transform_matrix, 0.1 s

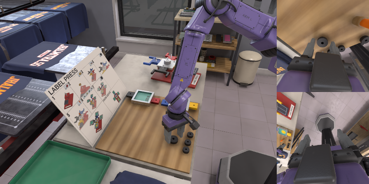R 358 11 389, 0 0 -100, 0 -100 0, 94. L 76 645 39, 0 0 -100, 14 -99 0, 52. Base. Camera -416 963 693, 76 -27 -59, -35 -93 -4
right matrix: 1.000 0.000 -0.001 0.358 0.000 -1.000 0.001 0.011 -0.001 -0.001 -1.000 0.389; gripper: 0.094
left matrix: 0.991 0.135 0.000 0.076 0.135 -0.991 0.000 0.645 0.000 0.000 -1.000 0.039; gripper: 0.052
base: 0.000 0.000 0.000

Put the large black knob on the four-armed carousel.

left matrix: 0.991 0.135 0.000 0.076 0.135 -0.991 0.001 0.646 0.001 -0.001 -1.000 0.028
